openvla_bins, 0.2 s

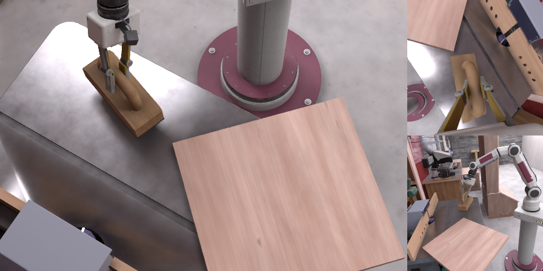R -191 -120 1486, -4 75 66, -75 42 -51, 24. Camera 2391, -4 -37 -93

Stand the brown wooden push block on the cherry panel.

151 139 116 127 126 122 26
